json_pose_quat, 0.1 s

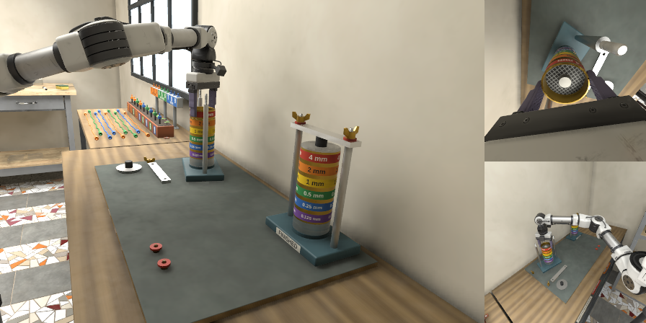R 807 176 1075, 0 0 -100, -71 -70 0, 80. Base. Camera 698 -916 1264, 21 93 -30, 98 -20 5
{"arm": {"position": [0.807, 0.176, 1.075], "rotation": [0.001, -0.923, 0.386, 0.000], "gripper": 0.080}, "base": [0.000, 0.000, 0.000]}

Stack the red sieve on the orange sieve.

{"arm": {"gripper": 0.092}}
